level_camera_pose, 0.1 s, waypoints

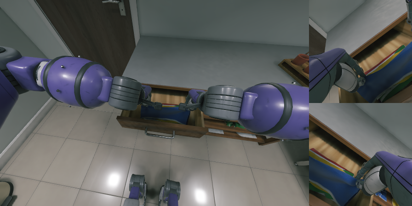R 152 391 233, 0 100 -2, 13 2 99, 0, tips 18 49 120, 24 60 126, 4 56 124, -13 53 122. L -37 391 254, 0 100 -2, -18 -2 -98, 0, tips 17 -48 121, 22 -59 126, 4 -55 124, -13 -52 122. Base. Head 8 56. Camera 1225, 0 83 56, 100 0 0
R538598308500600498513502599000t500500500i500500500m500500500r500500500 L491598314500600498482498402000t500500500i500500500m500500500r500500500 B500500500 E500500

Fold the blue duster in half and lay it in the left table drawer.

R538601308t501518490i496481492m501495498 L491601313t502480489i498520491m500505497r500499500 B500499500 E500499
